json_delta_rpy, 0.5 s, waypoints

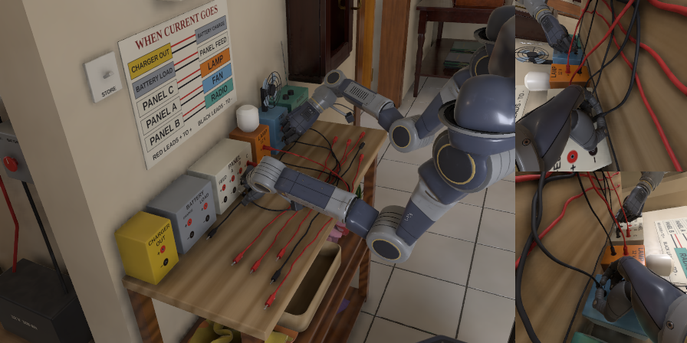R 650 -303 32, 64 -3 -77, 5 100 0, 1, tips 19 35 107, 19 57 107, 6 46 63, -10 43 56, -22 42 51. L 635 10 10, 63 7 -77, -11 99 0, 0, tips 16 -36 106, 18 -57 109, 7 -46 62, -10 -43 55, -22 -42 50. Base. Camera 61 919 757, 43 -74 -52, -88 -46 -7

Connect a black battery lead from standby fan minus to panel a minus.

{"right": {"position": {"x": 0.6, "y": -0.9, "z": -0.2}, "rotation": {"roll": 0.0, "pitch": 0.0, "yaw": -0.1}, "grip": 0.00, "thumb": {"thumb_x": 1.8, "thumb_y": 19.1, "thumb_z": -12.3}, "index": {"index_x": 3.2, "index_y": -16.9, "index_z": -12.4}, "middle": {"middle_x": 0.0, "middle_y": -0.7, "middle_z": -0.3}, "ring": {"ring_x": -0.5, "ring_y": 0.7, "ring_z": -0.7}, "little": {"little_x": 0.3, "little_y": 0.0, "little_z": 0.1}}, "left": {"position": {"x": -20.6, "y": -1.4, "z": 24.4}, "rotation": {"roll": 0.0, "pitch": 0.8, "yaw": -5.0}, "thumb": {"thumb_x": 3.0, "thumb_y": -16.0, "thumb_z": -9.5}, "index": {"index_x": 3.5, "index_y": 17.0, "index_z": -11.5}, "middle": {"middle_x": 0.0, "middle_y": 0.4, "middle_z": -0.2}, "ring": {"ring_x": -0.4, "ring_y": 0.0, "ring_z": -0.4}, "little": {"little_x": -0.5, "little_y": 0.0, "little_z": -0.6}}, "base": {"forward": 0.0, "left": -0.5, "turn_left": 0.0}}
